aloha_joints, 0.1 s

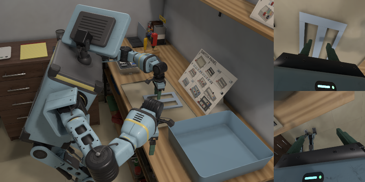R joints 132 72 -92 124 -79 97 -127, 401 -334 193, 0 0 -100, 0 -100 0, 110. L joints 103 33 -77 90 78 -94 -119, 554 177 68, 1 0 -100, -11 99 0, 48. Torso joints 395. Base. Camera 216 -1066 1027, 13 80 -59, 99 -13 4
[1.803, 0.583, -1.352, 1.574, 1.355, -1.646, -2.069, 0.44, 2.304, 1.256, -1.603, 2.166, -1.387, 1.697, -2.220, 1.00, 0.395, 0.000, 0.000, 0.000]

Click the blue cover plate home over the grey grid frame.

[1.798, 0.585, -1.353, 1.576, 1.351, -1.641, -2.068, 0.44, 2.304, 1.257, -1.603, 2.166, -1.386, 1.697, -2.220, 1.00, 0.395, 0.000, 0.000, 0.000]
